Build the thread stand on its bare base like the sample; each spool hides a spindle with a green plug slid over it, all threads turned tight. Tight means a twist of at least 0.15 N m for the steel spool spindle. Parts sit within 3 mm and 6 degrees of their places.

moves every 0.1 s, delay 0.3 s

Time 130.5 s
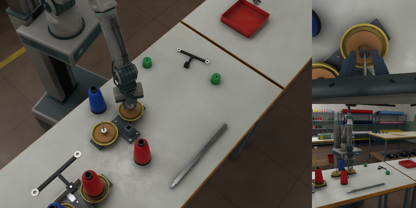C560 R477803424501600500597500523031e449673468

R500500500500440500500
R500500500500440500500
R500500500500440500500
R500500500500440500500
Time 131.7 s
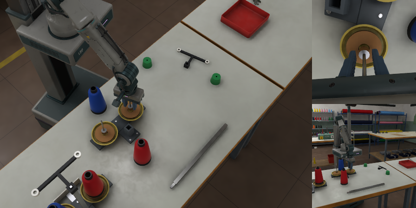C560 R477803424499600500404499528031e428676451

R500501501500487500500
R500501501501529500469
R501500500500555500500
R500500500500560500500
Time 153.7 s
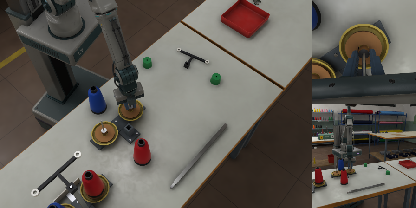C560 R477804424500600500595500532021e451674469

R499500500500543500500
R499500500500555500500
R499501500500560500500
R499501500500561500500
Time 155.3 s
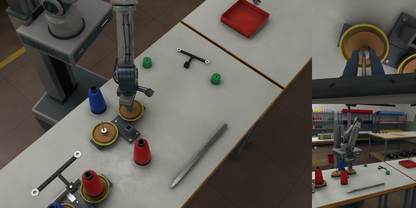C560 R477804424499600500479500402021e470681484

R499500500500518500500
R499500500500522500500
R500500500500523500500
R500500500500523500500
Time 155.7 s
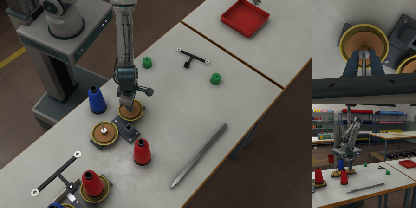C560 R477804424500600500476500403021e470681484

R500500499500523500500
R500500500500523500500
R500500499500523500500
R500500499500523500500
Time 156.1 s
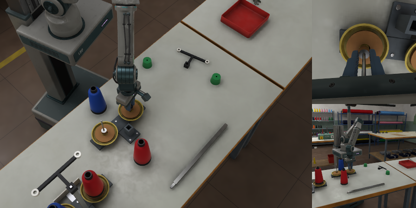C560 R477804425500600501447501415021e472683486

R500500499500521500500
R499500500500514500500
hold
hold
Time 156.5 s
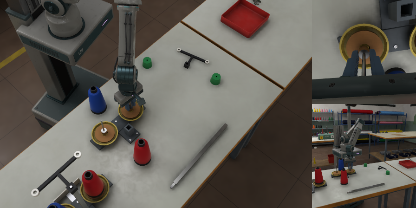C560 R477804425500600501423501436021e474685488

R499500500500500501518
hold
hold
hold
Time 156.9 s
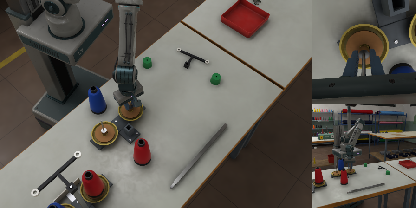C560 R477804425501600501416501445021e475685489

hold
hold
R500500500500500500461
hold
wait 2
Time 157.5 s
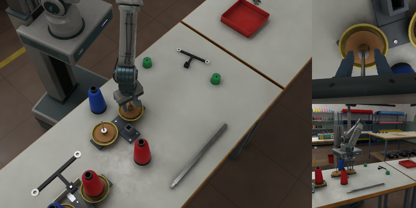C560 R477804425500600501416500446039e476686489

R499500499500504500500
R500500499500510500500
R500500499499512500500
R499500499499508500500
R499500500
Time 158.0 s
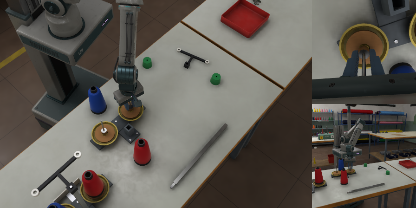C560 R477804425500600501416500446021e476686489

hold
hold
R499500500500501500518
hold
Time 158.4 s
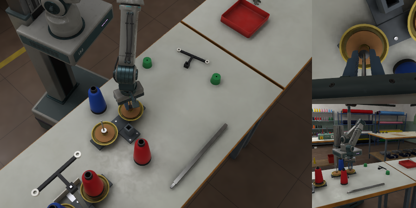C560 R477804425500600500410500456021e476686490

hold
hold
R499498502
R497495506
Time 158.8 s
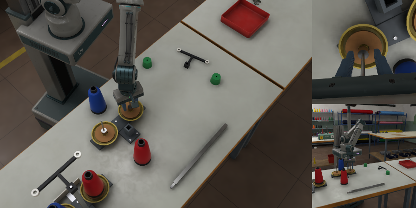C560 R477804424500600500410500457039e476686490

R495489513500499500500
R494481522
R503482530497496499504
R520490535494491497500
R536499538492487495505
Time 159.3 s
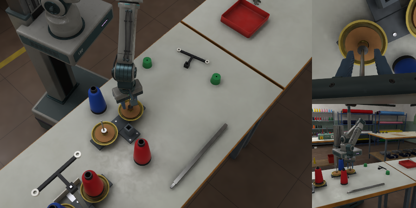C560 R476802427500600500410500456039e475684492

R542502537491486494500
R544503536490485493504
R545503534491485492500
R548504531491485492503
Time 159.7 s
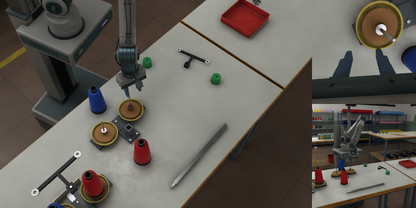C560 R480797438503600495414500449045e471676504

R550504527492485491500
R549504523492486491504
R544504516494488492500e498500485
R541504513495489493503e500502481
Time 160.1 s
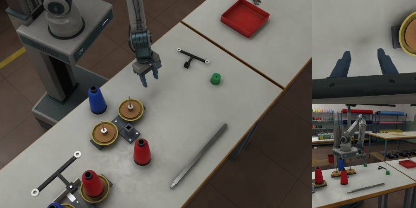C560 R501799454517597483428500431052e469672513

R540504511496489493500e508508493
R541504510496489492500e517515514
R544504509495488491503
R551504508495487490500
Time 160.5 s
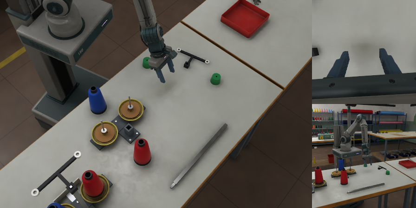C560 R519801461531593478442500419059e468672509

R556504507495486489503
R557505506496486489500
R554505506496486490500
R546505504497488491500
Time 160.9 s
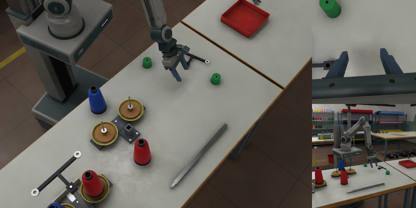C560 R534803465543588478454500411062e477680516

R537504502498491492503
R525502501499494494500
R516501501499496496500
hold
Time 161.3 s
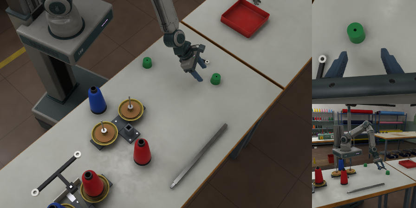C560 R558805467559579484473501404065e485692521

hold
R500499500
hold
R500500500
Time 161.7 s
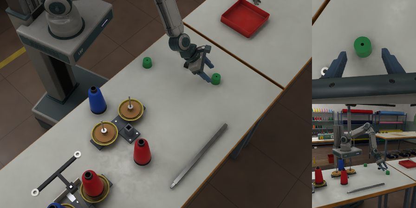C560 R566806468565575487479500402068e488697521

R502503500
R506506499
R512512498
R517518497
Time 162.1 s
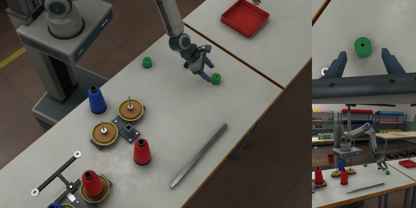C560 R566805468565575487479501402068e488697521

R517518497500499500500
R513514498
R507507499e505512502
R503503499e503507504
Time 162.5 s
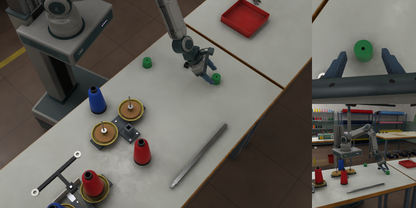C560 R570810467565575487479500402068e490702519

Re501503503
hold
R500500500500500500460
R500499501500500500460
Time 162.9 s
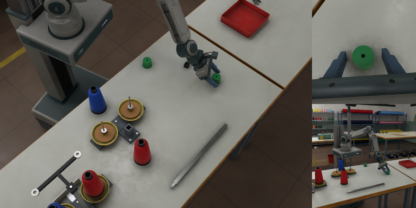C560 R574814467565575487480501402068e492707519

R500500500500500500460
R500500500500500500490
R500500500500500500490
R500500500500500500490
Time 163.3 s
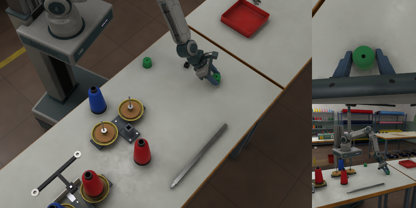C560 R574814467565575487480501402042e492707519

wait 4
R499494500
R498487499
R491476496500503499500
R482469491500506500500
R469467485500510500500
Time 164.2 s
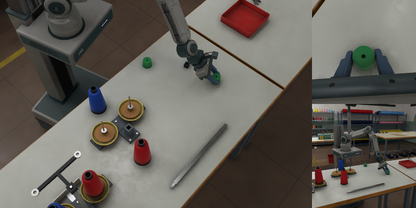C560 R574814467565575487480501402042e492707519

R459469479500513500500
R453471477500515500500
R452471477499516501500
R451472476499516501500
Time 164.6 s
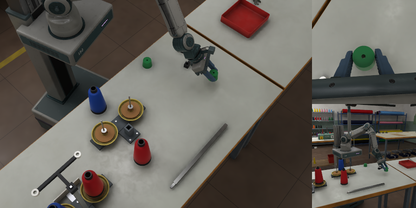C560 R567802463564575482473500404042e487696520

R451474476500515500500
R450477475500515500500
R449480475500515500500
R448483476500514500500
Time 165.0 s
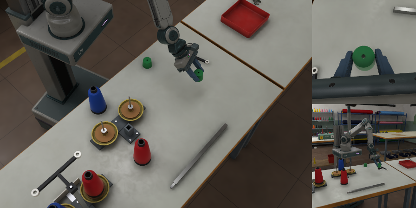C560 R548791454559575469453500412042e479683523

R446486475500514500500
R446489475500514501500
R446491475499514501500
R446492474499513500500
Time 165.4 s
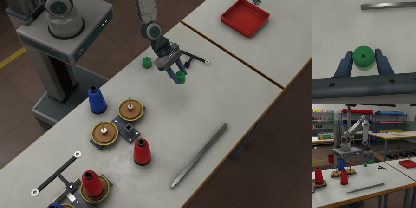C560 R528782445552574458436501423042e471674524

R445494475500513500500
R446496475500512500500
R448498476500512500500
R456500480500510501500
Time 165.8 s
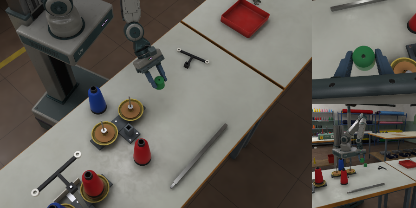C560 R506778435543574448423500436042e466670523

R464500484500508501500
R475500489500505500500
R485500493500503500500
R494500497500502500500
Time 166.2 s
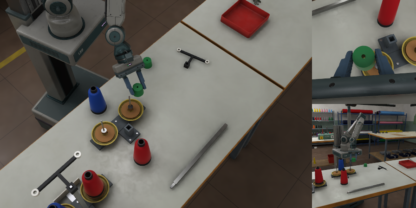C560 R485777425534574442414500449042e464668518

R498500499
hold
hold
hold
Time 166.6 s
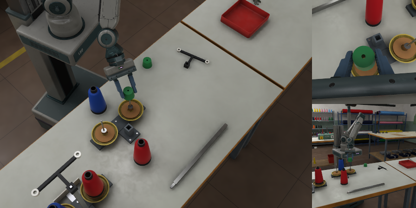C560 R478777422531574441411500454042e464668515

R501502500
R502504501
R502506501
R501506501
R499506500
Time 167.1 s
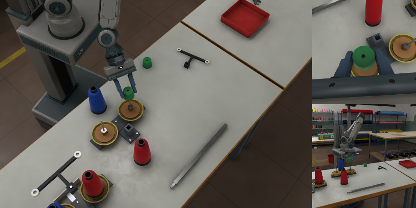C560 R478777422531574441411500454042e464668516

R499506500
R500506500
R500506500
R500506500
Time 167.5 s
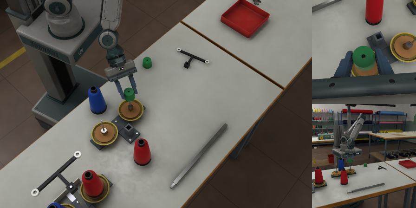C560 R478780422531574441411500454042e467671516

hold
hold
hold
R500505500
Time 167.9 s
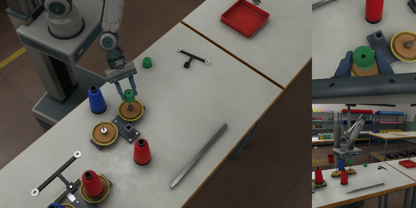C560 R478782422531574441411500454042e470673515

R500513500
R500522499
R500528499
R500531500
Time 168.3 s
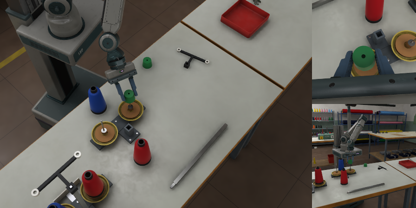C560 R478784422531574441411500454042e471674515

R500529500
R500521500
R500512500
R500505500
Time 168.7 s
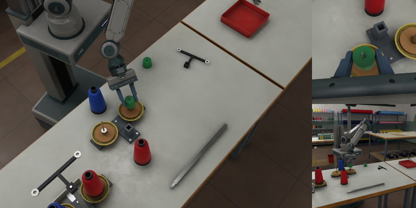C560 R478795422530574441411500454042e480685513

Re504506503
hold
hold
hold
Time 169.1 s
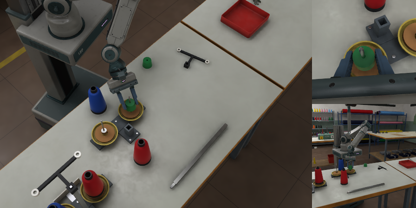C560 R478799422531574440411500454042e484691512

R500500500
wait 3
R500500500500500500518
hold
hold
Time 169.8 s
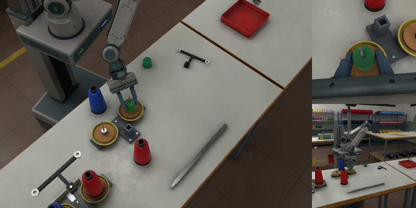C560 R478799422531574441411500454042e485692513

hold
R499498501
R497495505
R493489512
R489480522
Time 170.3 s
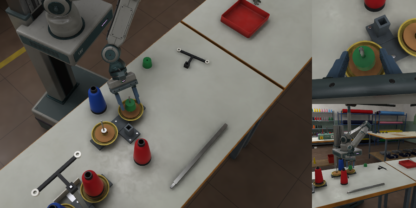C560 R478800422531574441411500454060e485692513

R493474531500494500500
R511478539501481501500
R531487543502467502503
R543496543502459502500
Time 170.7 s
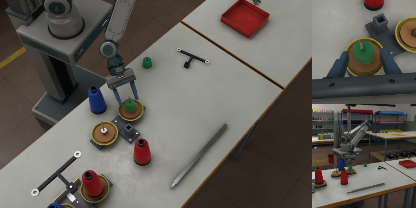C560 R476795427531574440411500454060e482687517

R541503544502456502500e497497496
R532510547502454502500
R521515550501454503500
R510519551501454503500
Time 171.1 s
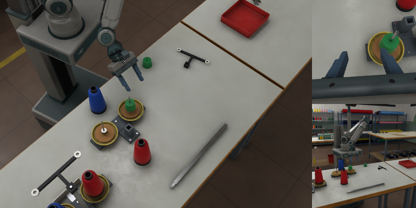C560 R485789443549576457435499424063e473677523

R501522553501454503504e518521491
R495524551501456502500e520524494
R491524548500460502500e517524498
R489521540500467502500e513520501
